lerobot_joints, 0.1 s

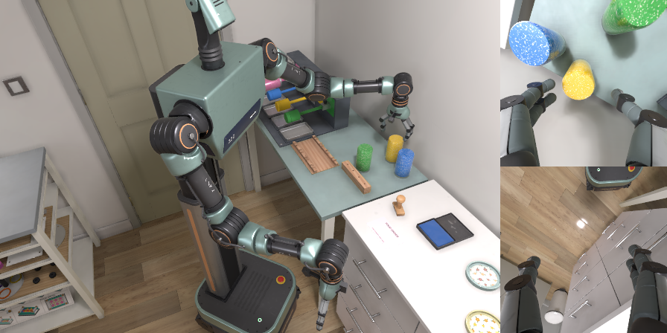R joints 17 1 86 1 -103 -90, 508 -246 931, 0 0 -100, 0 100 0, 126, tips 0 -75 146, 12 74 147, -12 74 147. L joints 24 41 67 34 -94 -27, 505 562 989, 1 6 -100, -98 21 0, 83, tips 0 51 145, 12 -50 147, -12 -49 146. Torso joints 873. Base. Camera 659 -782 1976, -42 62 -66, 87 48 -10
{"right_j1.pos": 16.8, "right_j2.pos": 1.4, "right_j3.pos": 86.2, "right_j4.pos": 1.3, "right_j5.pos": -102.9, "right_j6.pos": -90.1, "right_grip.pos": 100, "right_thumb_x.pos": 0.0, "right_thumb_y.pos": -74.9, "right_thumb_z.pos": 145.6, "right_index_x.pos": 11.5, "right_index_y.pos": 73.7, "right_index_z.pos": 146.7, "right_middle_x.pos": -11.5, "right_middle_y.pos": 73.7, "right_middle_z.pos": 146.7, "left_j1.pos": 24.3, "left_j2.pos": 40.9, "left_j3.pos": 66.9, "left_j4.pos": 33.6, "left_j5.pos": -94.4, "left_j6.pos": -27.3, "left_grip.pos": 66, "left_thumb_x.pos": 0.0, "left_thumb_y.pos": 50.5, "left_thumb_z.pos": 145.5, "left_index_x.pos": 11.5, "left_index_y.pos": -49.6, "left_index_z.pos": 146.7, "left_middle_x.pos": -11.5, "left_middle_y.pos": -49.4, "left_middle_z.pos": 146.4, "t1.pos": 873.2, "forward.pos": 0.0, "left.pos": 0.0, "turn_left.pos": 0.0}

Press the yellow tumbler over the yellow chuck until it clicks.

{"right_j1.pos": 16.7, "right_j2.pos": 1.4, "right_j3.pos": 86.4, "right_j4.pos": 1.4, "right_j5.pos": -103.0, "right_j6.pos": -90.1, "right_grip.pos": 100, "right_thumb_x.pos": 0.0, "right_thumb_y.pos": -74.9, "right_thumb_z.pos": 145.6, "right_index_x.pos": 11.5, "right_index_y.pos": 73.6, "right_index_z.pos": 146.8, "right_middle_x.pos": -11.5, "right_middle_y.pos": 73.6, "right_middle_z.pos": 146.8, "left_j1.pos": 29.0, "left_j2.pos": 39.6, "left_j3.pos": 59.4, "left_j4.pos": 33.5, "left_j5.pos": -93.8, "left_j6.pos": -31.1, "left_grip.pos": 66, "left_thumb_x.pos": 0.0, "left_thumb_y.pos": 50.7, "left_thumb_z.pos": 145.5, "left_index_x.pos": 11.5, "left_index_y.pos": -49.9, "left_index_z.pos": 146.7, "left_middle_x.pos": -11.5, "left_middle_y.pos": -49.7, "left_middle_z.pos": 146.4, "t1.pos": 873.2, "forward.pos": -0.1, "left.pos": -0.1, "turn_left.pos": 0.0}
